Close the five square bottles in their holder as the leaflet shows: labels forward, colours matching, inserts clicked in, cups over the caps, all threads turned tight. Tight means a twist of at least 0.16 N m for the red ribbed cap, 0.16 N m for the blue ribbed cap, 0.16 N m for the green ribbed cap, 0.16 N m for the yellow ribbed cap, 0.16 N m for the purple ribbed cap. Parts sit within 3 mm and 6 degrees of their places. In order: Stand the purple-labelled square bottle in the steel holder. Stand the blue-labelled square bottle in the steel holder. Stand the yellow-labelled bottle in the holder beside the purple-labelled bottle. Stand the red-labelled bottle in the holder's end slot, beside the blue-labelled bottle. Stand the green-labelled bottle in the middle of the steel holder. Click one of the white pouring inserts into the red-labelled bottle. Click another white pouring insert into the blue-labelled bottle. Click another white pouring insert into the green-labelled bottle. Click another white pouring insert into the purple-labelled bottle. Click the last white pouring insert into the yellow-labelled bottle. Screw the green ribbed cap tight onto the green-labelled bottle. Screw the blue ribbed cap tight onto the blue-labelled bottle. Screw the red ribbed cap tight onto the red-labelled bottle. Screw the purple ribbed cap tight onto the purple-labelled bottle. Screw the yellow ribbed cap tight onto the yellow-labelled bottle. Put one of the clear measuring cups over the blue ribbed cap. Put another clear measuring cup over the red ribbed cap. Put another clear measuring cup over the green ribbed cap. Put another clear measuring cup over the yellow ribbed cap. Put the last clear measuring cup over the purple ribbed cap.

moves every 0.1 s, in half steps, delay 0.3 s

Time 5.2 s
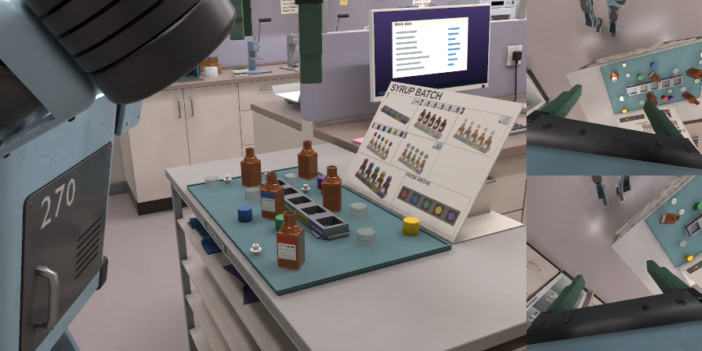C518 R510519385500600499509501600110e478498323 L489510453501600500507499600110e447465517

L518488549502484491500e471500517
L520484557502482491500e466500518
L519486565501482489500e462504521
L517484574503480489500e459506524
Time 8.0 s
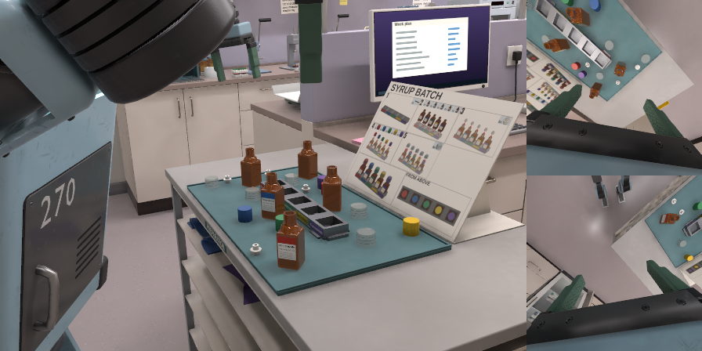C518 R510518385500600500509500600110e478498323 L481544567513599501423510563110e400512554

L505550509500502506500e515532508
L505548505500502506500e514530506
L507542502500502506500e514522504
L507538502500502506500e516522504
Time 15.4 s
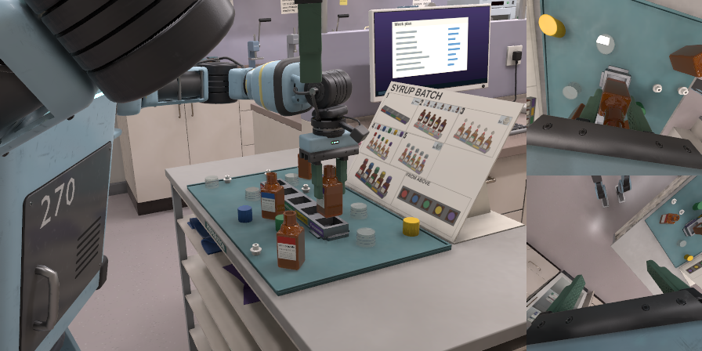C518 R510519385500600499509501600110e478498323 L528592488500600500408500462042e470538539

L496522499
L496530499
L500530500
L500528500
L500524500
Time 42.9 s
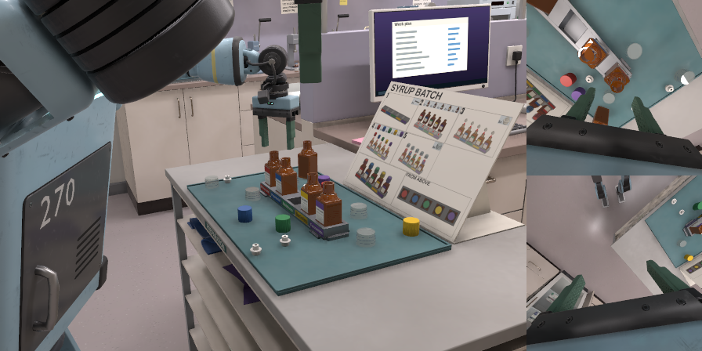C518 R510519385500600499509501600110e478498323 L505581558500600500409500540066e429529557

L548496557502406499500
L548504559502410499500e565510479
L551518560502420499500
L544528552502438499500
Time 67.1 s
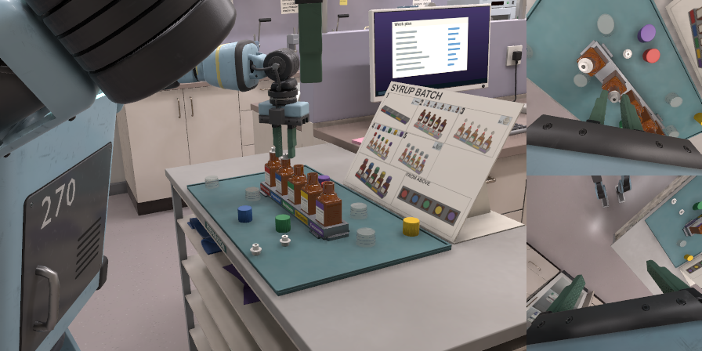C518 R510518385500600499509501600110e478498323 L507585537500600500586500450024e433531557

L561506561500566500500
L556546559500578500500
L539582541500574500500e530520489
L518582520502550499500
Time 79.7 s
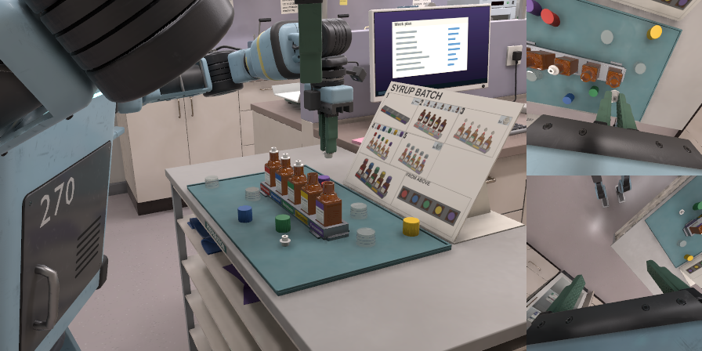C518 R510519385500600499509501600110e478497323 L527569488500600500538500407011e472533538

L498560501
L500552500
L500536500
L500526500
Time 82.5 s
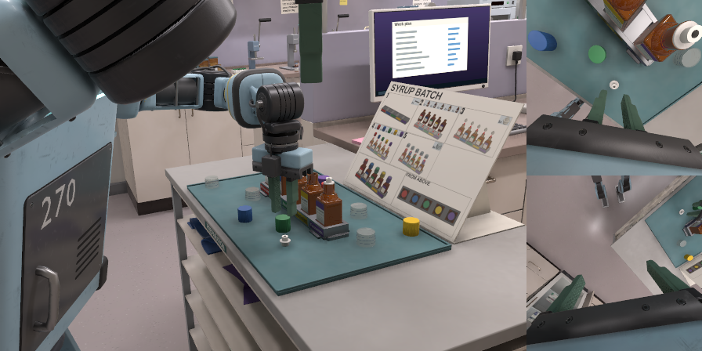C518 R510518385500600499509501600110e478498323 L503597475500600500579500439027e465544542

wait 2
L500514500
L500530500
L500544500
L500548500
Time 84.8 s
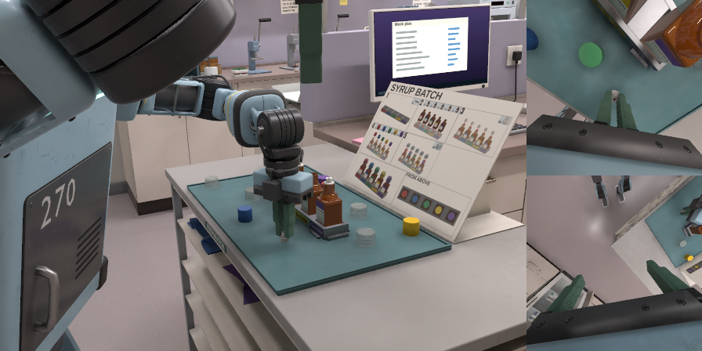C518 R510519385500600499509501600110e478498323 L503604475500600500579500439011e465546542

L518388528
L526398540
L539424564
L549454584
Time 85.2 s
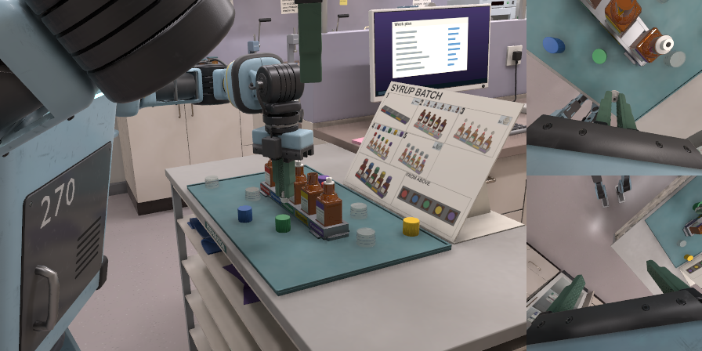C518 R510518385500600499509501600110e478498323 L505581478500600500579500439011e465537543

L554480595
L553496589
L537510562
L522518533
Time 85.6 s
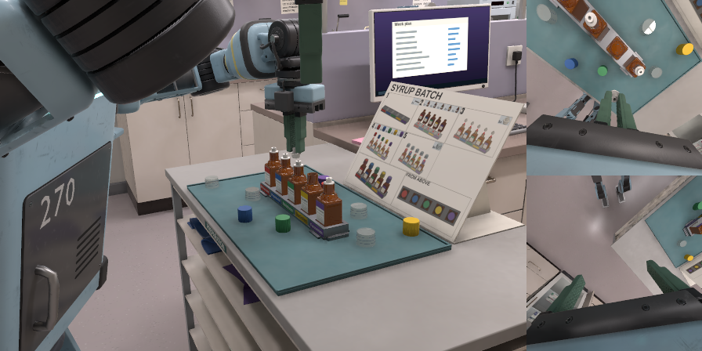C518 R510519385500600499509500600110e478498323 L514566492499600500579500439011e461533546

L510516512
hold
hold
L498500501
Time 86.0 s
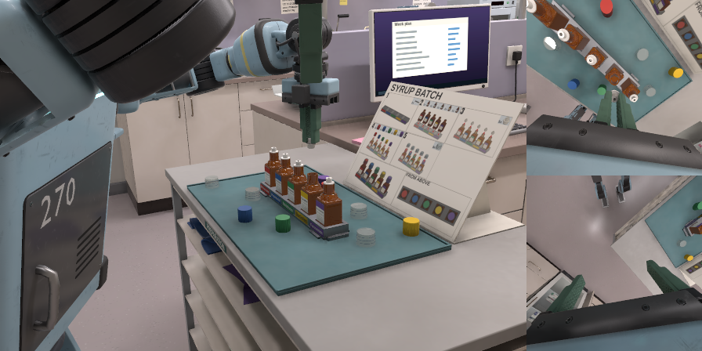C518 R510519385500600499509501600110e478498323 L521568504499600500579500439011e460534547

hold
L500500500
hold
hold
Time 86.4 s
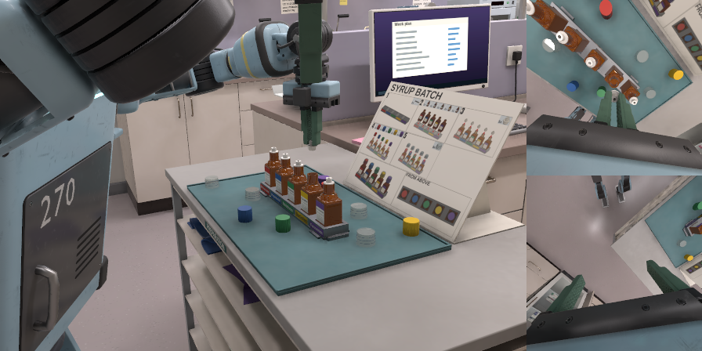C518 R510519385500600499509501600110e478498323 L521569504500600500579500439011e459534547

L500518500
L500538500
L498556501
L500562500
L500552500
L500536500e493502504
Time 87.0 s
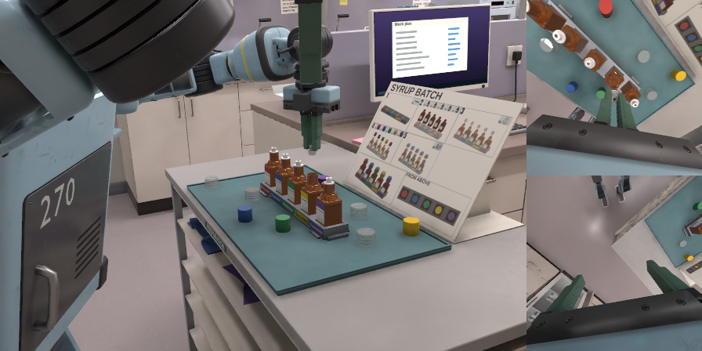C518 R510519385500600499509501600110e478498323 L521574504500600500579500439011e458536547

L500526500
L500522500
L500518500
L500518500
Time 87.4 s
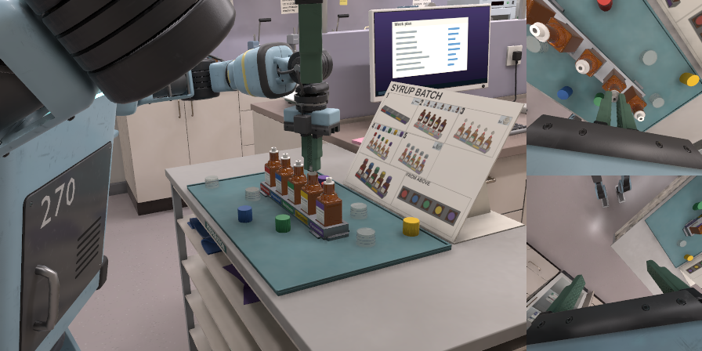C518 R510519385500600499509501600110e478498323 L521584504500600500579500439011e457537548

hold
hold
L500508500
L500502500500500500514
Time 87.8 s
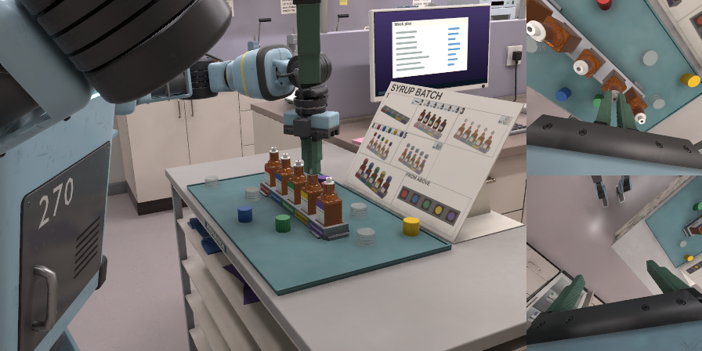C518 R509519385500600500509500600110e478498323 L521585504500600500579500439011e457537548

L500500500
hold
hold
L498498501500500500526
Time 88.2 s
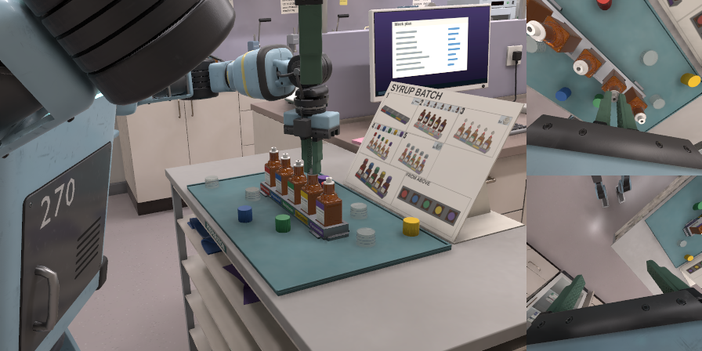C518 R510519385500600499509501600110e478498323 L521585504500600500579500439025e457537548

L495488497501498502500
L487480491501494502500
L462480476500478500500
L435492462500460500500
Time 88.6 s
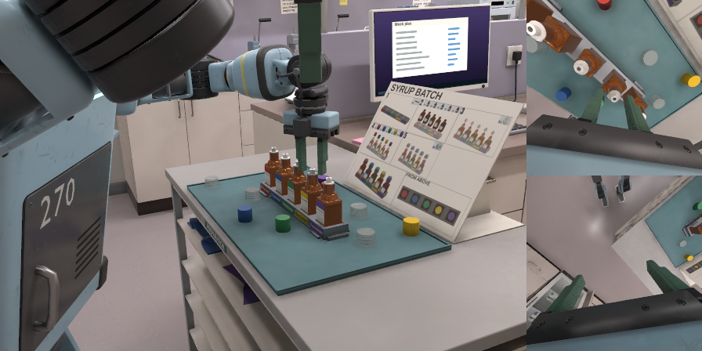C518 R510518385500600499509501600110e478498323 L520584504500600500579500439051e457537548

L425510455498448501500
L430532460498444501500
L457560475500454500500
L485580492501468502500
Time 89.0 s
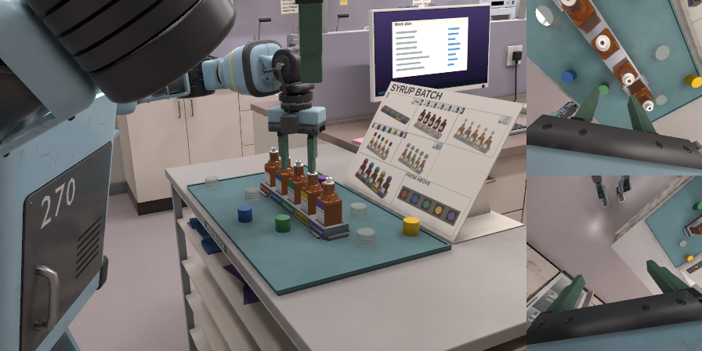C518 R510518385500600499509500600110e478498323 L509582497500600500592500461051e453536550

L499568498499484502500
L500542500
L500518500
L500506500
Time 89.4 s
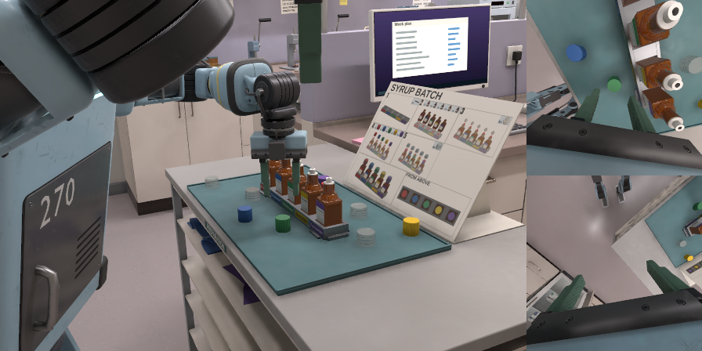C518 R510519385500600499509501600110e478498323 L503596494500600500599500486051e451539551

hold
hold
hold
L500516500
L500532500
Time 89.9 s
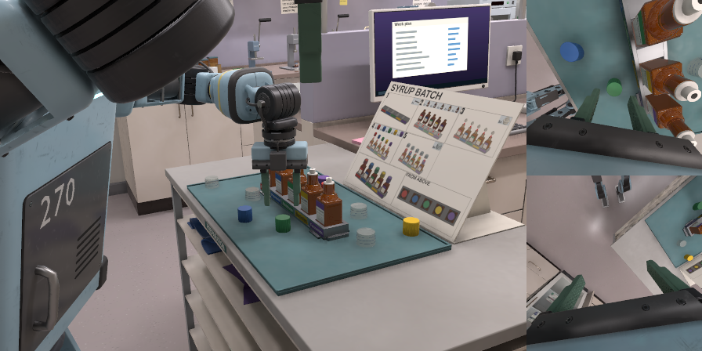C518 R510518385500600499509501600110e478498323 L503598494500600500599500486051e451540551

L500546500
L500550500
L500540500
L500524500
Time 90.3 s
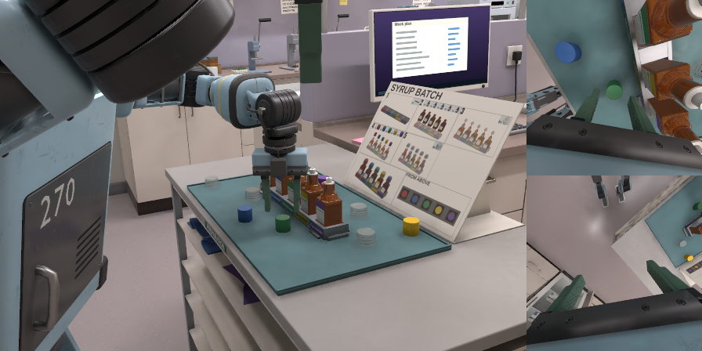C518 R510519385500600499509501600110e478498323 L503604494500600500599500486051e451542550

L500512500
hold
hold
L500500500500500500470
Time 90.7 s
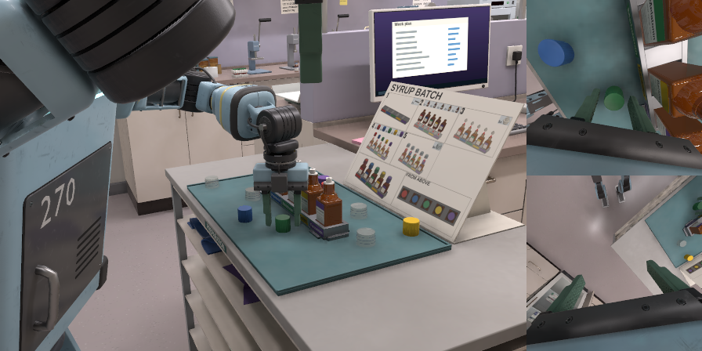C518 R510518385500600499509501600110e478498323 L503610494500600500599500486051e452544550

hold
hold
hold
hold
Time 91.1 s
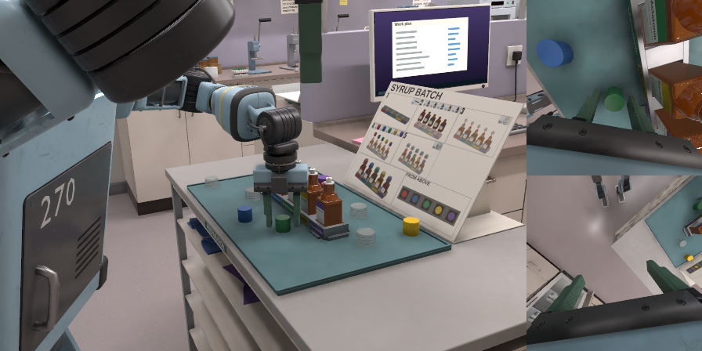C518 R510519385500600499509501600110e478498323 L503610494500600500599500486034e452544550

hold
L500484500e501488502
L500464500500498500500
L500434500500490500500
L501410502500478500500
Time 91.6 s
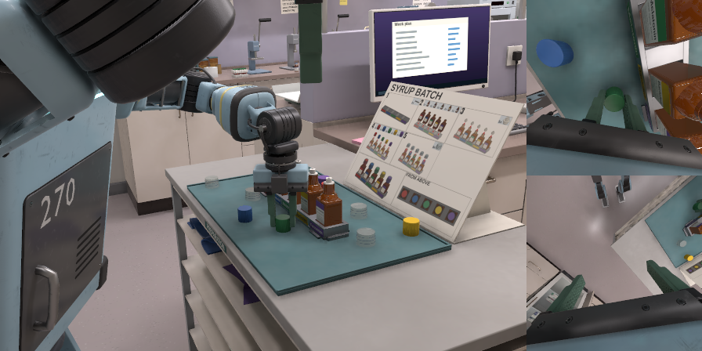C518 R510519385500600499509501600110e478498323 L503610494500600500599500486031e452543550

L502390508500464500500
L505386511500454500500
L509386518501450502500
L513392532501450502500
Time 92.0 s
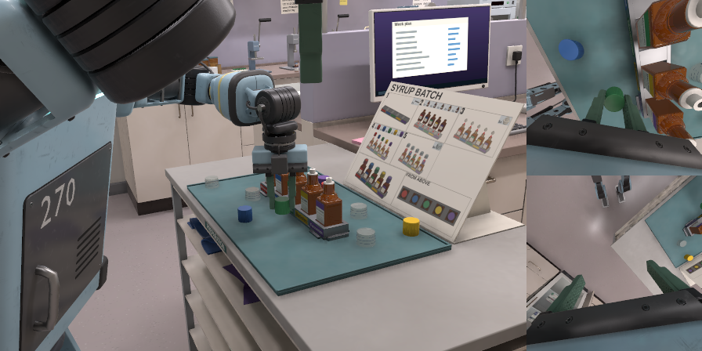C518 R510518385500600499509501600110e478498323 L503594494501600500600499497031e451538551

L522410554499450502500
L532436576500450500500
L539466591500456500500
L537492591500468500500
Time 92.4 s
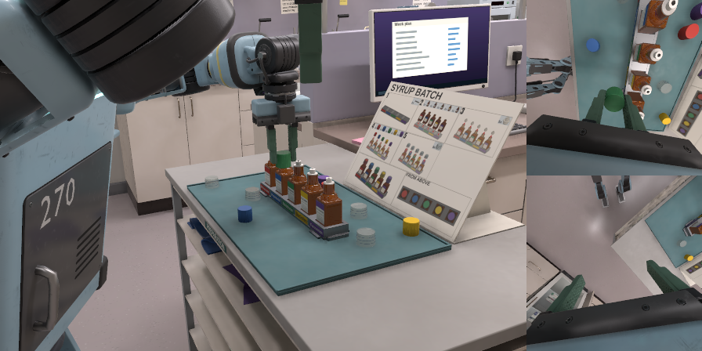C518 R510519385500600499509501600110e478498323 L506570499500600500594500534031e450533551

L528510567502482499500
L514518535
L506514513502498499500
hold
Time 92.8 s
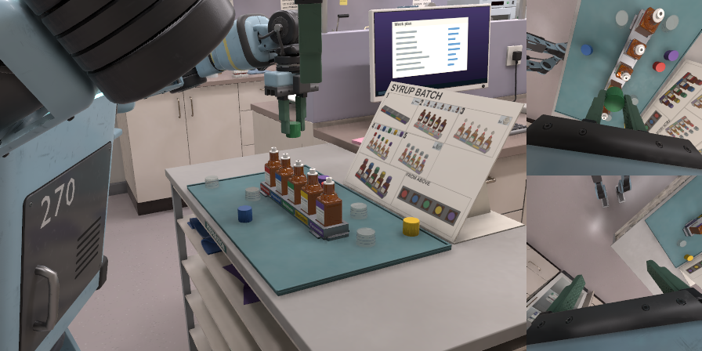C518 R510519385500600499509501600110e478498323 L513564518499600499581501559031e447532553

hold
hold
hold
L499518498
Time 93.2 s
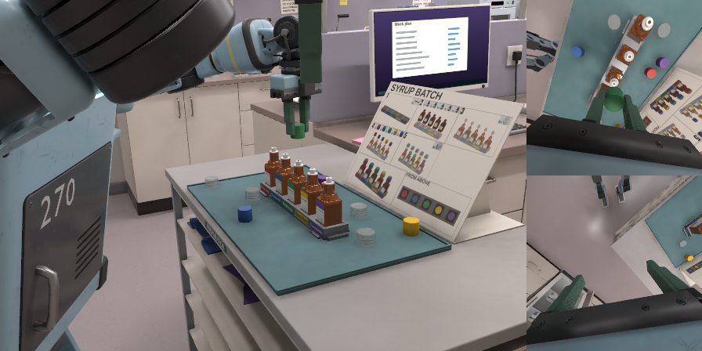C518 R510518385500600499509501600110e478498323 L514566521500600500580500561031e447532553

L500538500
L498562501
L500572500
L500560500
L500540500e494500502
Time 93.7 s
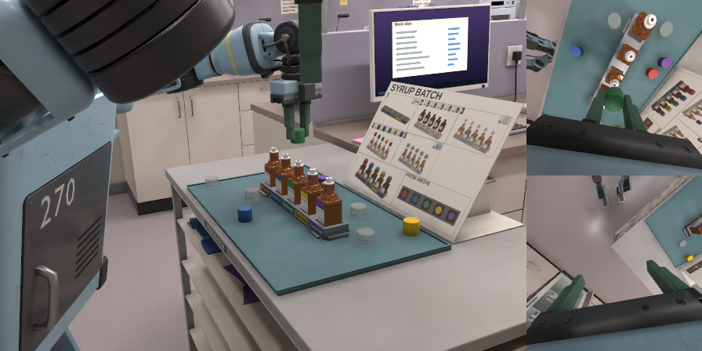C518 R510519385500600499509500600110e478498323 L514572520500600500580500560031e446533553

L500526500e496498501
L500518500e496498501
L498512501
hold
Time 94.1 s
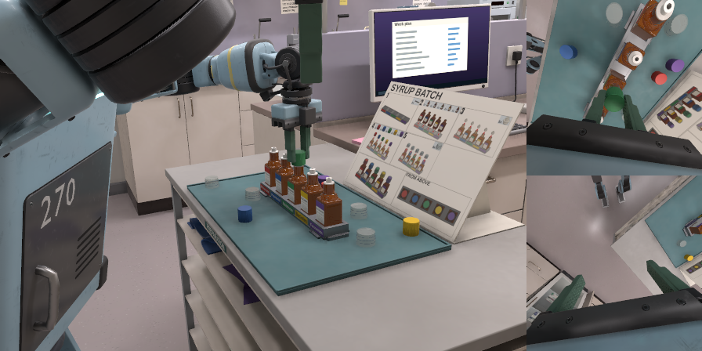C518 R510518385500600499509501600110e478497323 L514583520500600500580500560031e445534554

hold
hold
L500504500500546500500
L500504500500592500500
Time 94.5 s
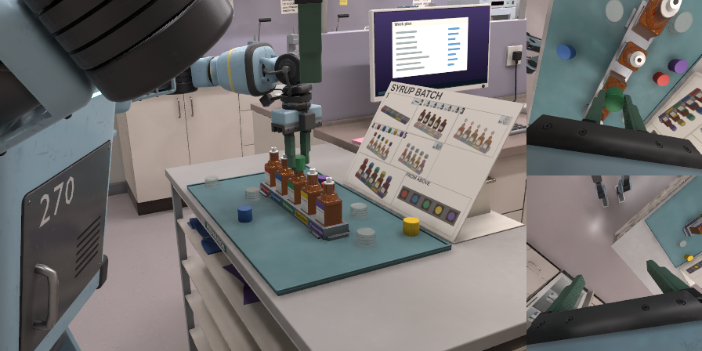C518 R510519385500600499509500600110e478497323 L514585520500600500580500560031e444534554

L501504502500612500500
L501504502502612499500
L500504500502612499500
L500504500500614500500
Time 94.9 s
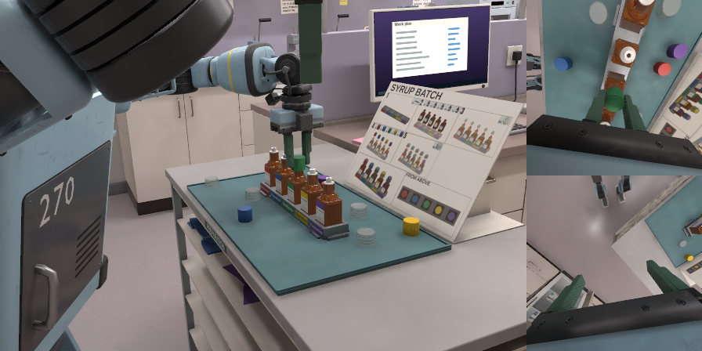C518 R510519385500600499509500600110e478497323 L514585520500600500598500522031e444534554

L500504500500614500500
L500504500501612498500
L500504500501612498500
L501504502500614500500
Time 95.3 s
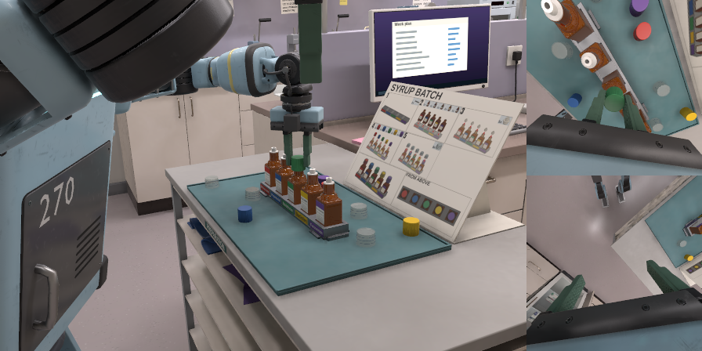C518 R510519385500600499509500600110e478497323 L514585520499600500582500443031e445535554

L501504502500614500500e502494499
L501504502500612500500
L500504500499612498500
L500504500501614498500
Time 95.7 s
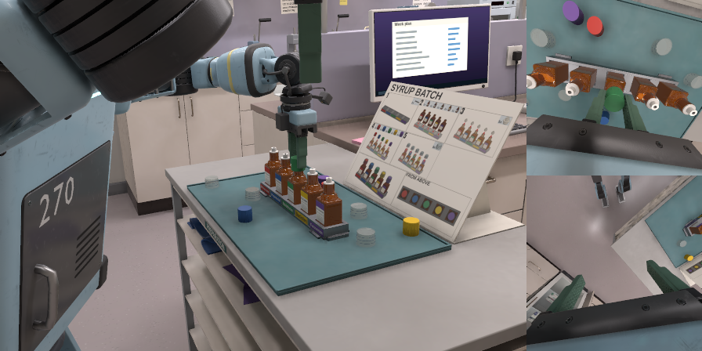C518 R510519385500600499509500600110e478497323 L514585520499600500514500401031e445534554

L500504500501614498500
L501504502500612500500
L502504501500612500500
L501504502500614500500
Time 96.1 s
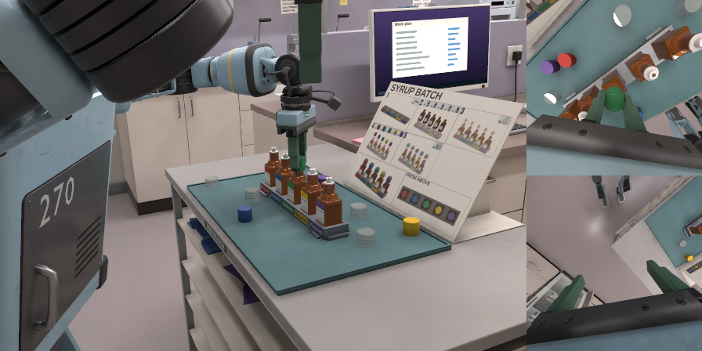C518 R510519385500600499509500600110e478497323 L514585520500600500436500423031e444534554

L500504500499614498500
L500504500499612498500
L500504500500612500500
L500504500500614500500e502494499
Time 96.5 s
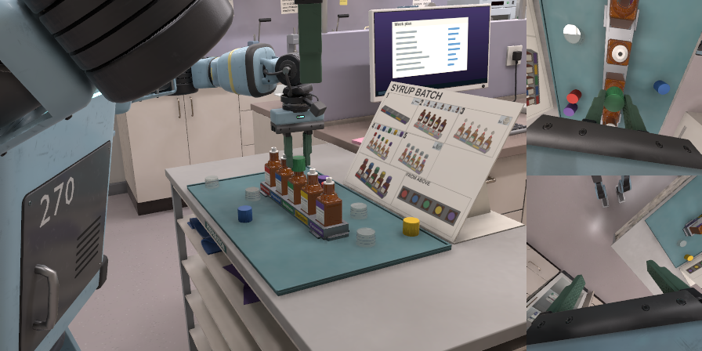C518 R510519385500600499509500600110e478497323 L514586520500600500400500495031e444535554

L500504500500614500500
L500504500500612500500
L500504500500612500500
L500504500500608500500
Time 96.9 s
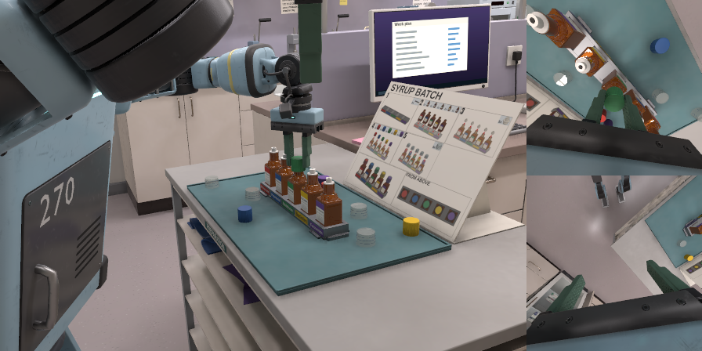C518 R510519385500600499509500600110e478497323 L514586520500600500429500570031e444534554

L500504500500586500500
L500504500500560500510
L500504500500532500500
hold
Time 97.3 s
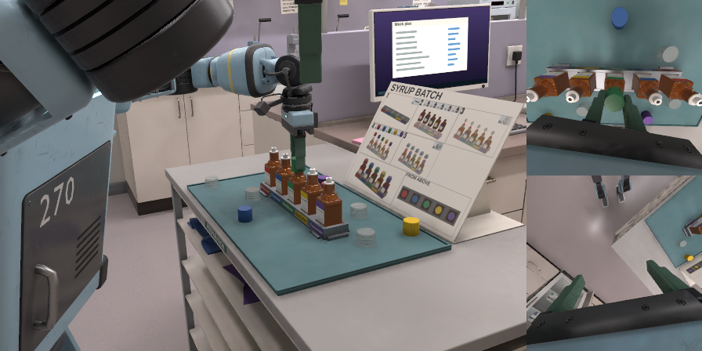C518 R510519385500600499509500600110e478497323 L514586520500600500499500600031e444534554

hold
L500498500500494500500
L500498500500458500500
L500500500500418500500
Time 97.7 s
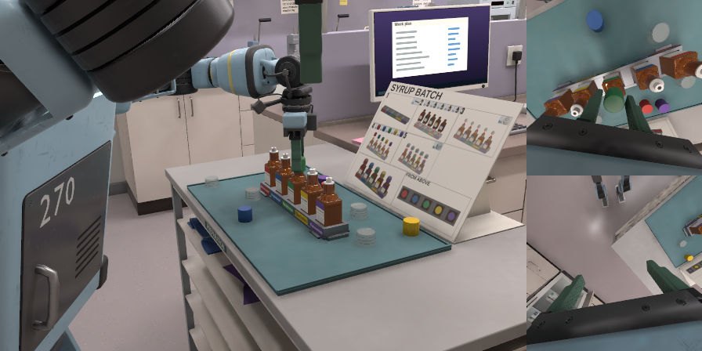C518 R510519385500600499509501600110e478497323 L514586520500600500519500598041e444534554

L500500500500400500500
L500500500500396500500
L500500500500396500500
L500502500498396501500
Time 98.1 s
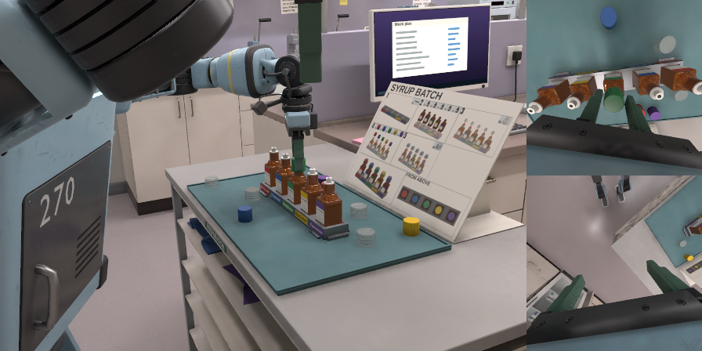C518 R510518385500600499509501600110e478497323 L514586520500600500479500598041e444535554

L500500500498396501500e502496499
L500500500500396500500
L500500500500396500500
L500502500500396500500
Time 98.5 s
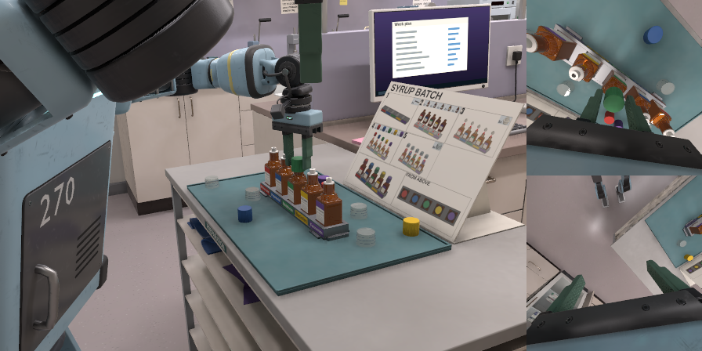C518 R510519385500600499509501600110e478497323 L514586520500600500417500556041e444535554

L500500500500396500500
L500500500500398500500
L500500500500398500500
L500500500500396500500
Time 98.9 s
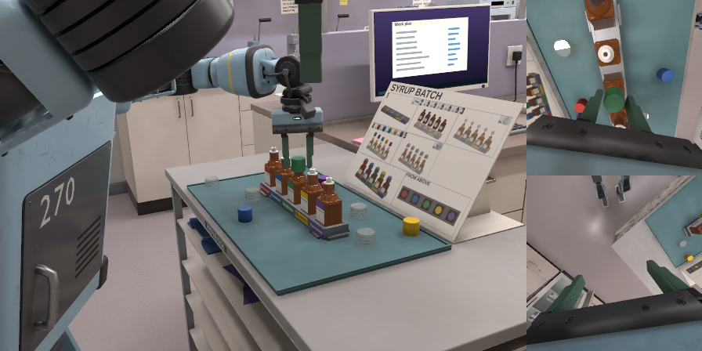C518 R510518385500600499509501600110e478497323 L514586520500600500402500482041e444535554

L500500500500396500500e500494500
L500500500500396500500
L501500502499396498500
L500502500498400501500
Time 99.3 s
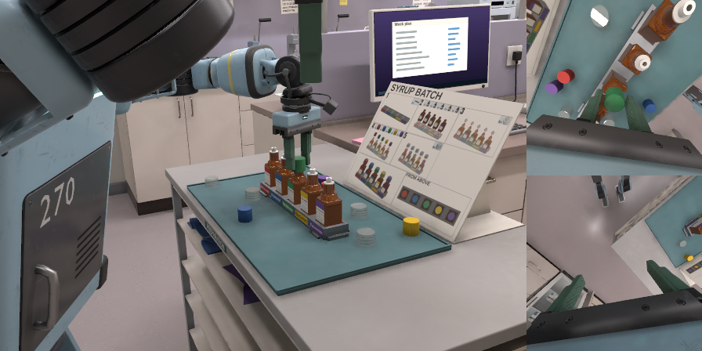C518 R510519385500600499509501600110e478497323 L514586520500600500442500418041e444535554

L500500500500420500500
L500500500500446500500
L500500500500474500500
L500500500500492500500
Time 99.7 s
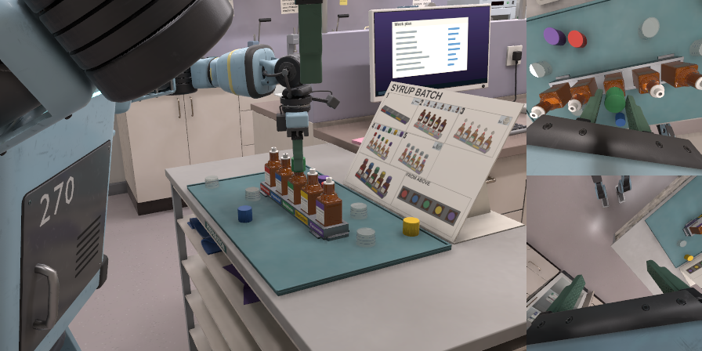C518 R510519385500600499509501600110e478497323 L514586521500600500512500401041e444534554

hold
L500500500500500500479
hold
hold
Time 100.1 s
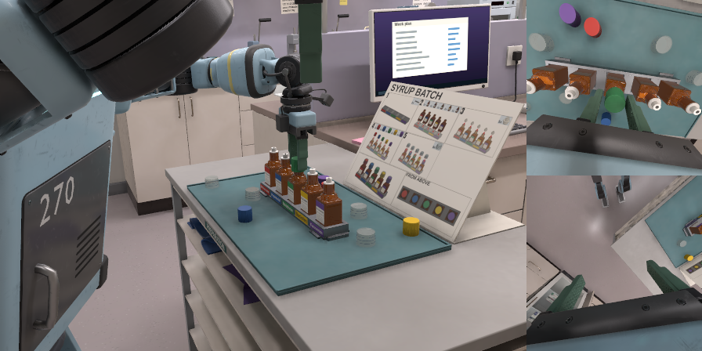C518 R510519385500600499509501600110e478497323 L514586520500600500530500405041e444535554

hold
hold
hold
L500500500500544500500
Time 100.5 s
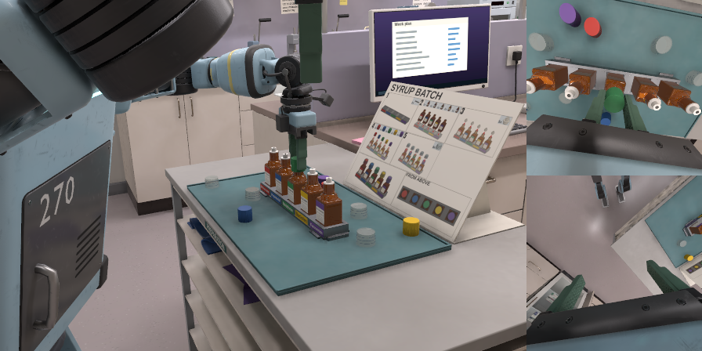C518 R510519385500600499509501600110e478497323 L514586521500600500530500405031e444535554

L500500500500586500500
L500500500500602500500
L500500500500604500500
L500500500500604500500
L500500500502604499500
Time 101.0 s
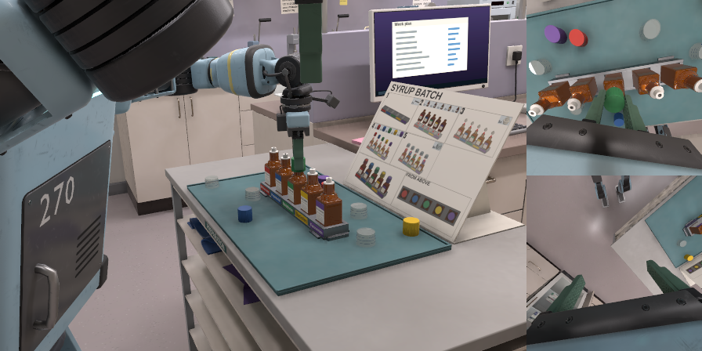C518 R510519385500600499509501600110e478497323 L514586520500600500480500402031e444535554

L500500500502604499500e502496499
L500500500500604500500
L501500502500604500500
L501500502502604499500
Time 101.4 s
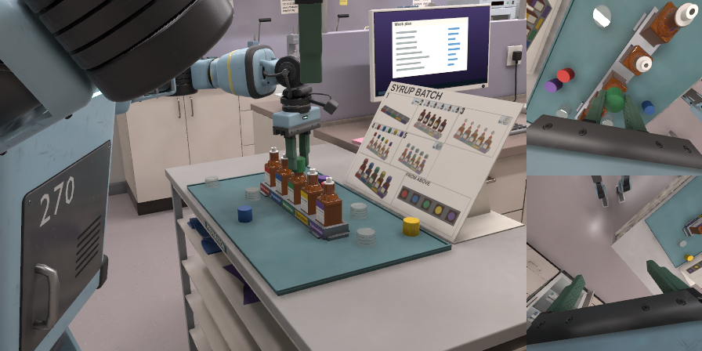C518 R510519385500600499509501600110e478497323 L514586520500600500417500444031e444535554

L500500500502604499500
L500500500502604499500
L500500500500604500500
L500500500500604500500
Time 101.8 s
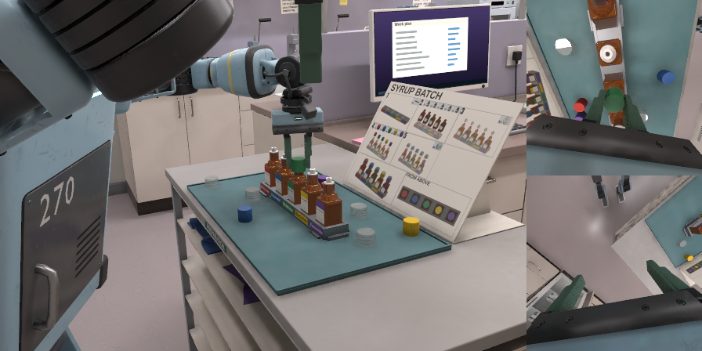C518 R510519385500600499509501600110e478497323 L514587520500600500401500517031e444535554

L500500500502604499500e502496499
L500500500502604499500
L501500502501604498500
L501500502501600498500
